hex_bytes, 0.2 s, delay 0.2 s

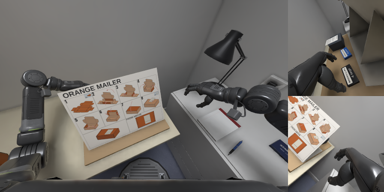R 239 392 309, -22 94 26, -60 -34 72, 64, tips 15 7 124, 23 86 125, 6 87 126, -10 41 66, -21 39 60. L -336 459 373, 16 99 -3, -76 11 -64, 91, tips 15 6 124, 23 -100 126, 7 -100 126, -10 -40 66, -22 -39 60. Base. Camera 1446, 0 77 64, 100 0 0

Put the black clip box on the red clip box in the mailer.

80080080080080080053F80080080080080080080080080080080080080080080082A81892480080080003B800800800800800800800800800800800800800800800800800800
